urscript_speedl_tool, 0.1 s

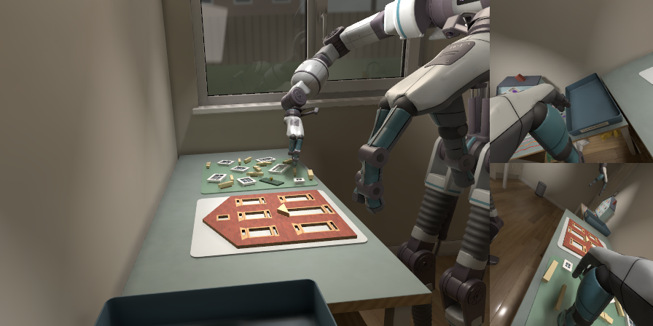R 185 344 1296, -9 100 0, -14 -1 -99, 53, tips 21 8 154, 21 108 155, 9 54 92. L 200 136 375, 0 100 0, 95 0 30, 119, tips 21 13 152, 30 -130 154, 6 -130 154. Base. Camera 418, -1 26 96, 100 5 0

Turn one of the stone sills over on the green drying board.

speedl(in_tool([0.000, 0.000, 0.000, -0.01, 0.14, 0.00]), a=5) # right
rq_move(142) # right
set_thumb([0.000, 0.000, 0.000]) # right
set_index([0.000, 0.000, 0.000]) # right
set_middle([0.000, 0.000, 0.000]) # right
speedl(in_tool([0.000, 0.000, 0.000, 0.00, 0.00, 0.00]), a=5) # left
rq_move(0) # left
set_thumb([0.000, 0.000, 0.000]) # left
set_index([0.000, 0.000, 0.000]) # left
set_middle([0.000, 0.000, 0.000]) # left
set_base([0.000, 0.000, 0.00])
